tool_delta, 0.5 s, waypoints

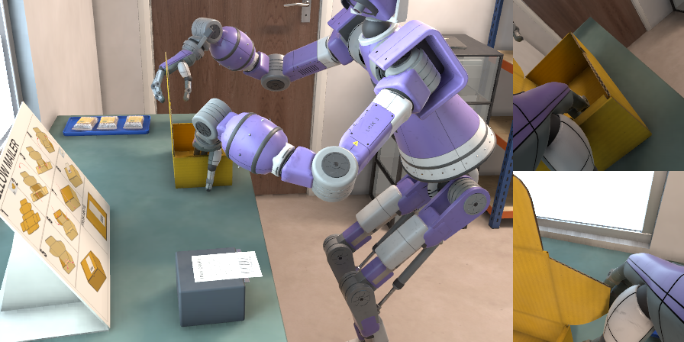R -217 517 1531, 9 85 -52, -99 1 -16, 50, tips 15 15 125, 21 79 125, 4 79 125, -12 80 121. L -105 642 1285, -11 99 -1, 14 0 -99, 70, tips 15 -4 124, 21 -89 125, 4 -89 125, -13 -90 122. Base. Camera 1480, 1 44 90, 100 -2 0

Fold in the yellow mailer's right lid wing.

R529441524486490492499t500500500i500499500m500500500r500500500 L503504515494501501497t500500500i502507501m500500500r500499500 B500500500
